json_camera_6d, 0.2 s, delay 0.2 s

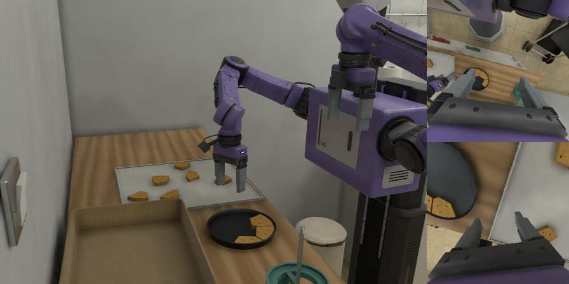R 51 125 1211, 3 96 27, -70 -17 69, 72. L 309 -52 948, -1 95 32, 34 30 -89, 94. Base. Camera 566, 1 -95 -32
{"right": {"position": [0.051, 0.125, 1.211], "rotation": [-0.715, 0.209, -0.668, -0.699, -0.173, 0.694], "gripper": 0.072}, "left": {"position": [0.309, -0.052, 0.948], "rotation": [0.939, -0.102, 0.329, 0.344, 0.300, -0.890], "gripper": 0.094}, "base": [0.000, 0.000, 0.000]}

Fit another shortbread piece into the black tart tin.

{"right": {"position": [-0.018, 0.089, 1.318], "rotation": [-0.669, 0.230, -0.707, -0.743, -0.184, 0.643], "gripper": 0.072}, "left": {"position": [0.309, -0.052, 0.948], "rotation": [0.939, -0.102, 0.329, 0.344, 0.299, -0.890], "gripper": 0.094}, "base": [0.000, 0.000, 0.000]}
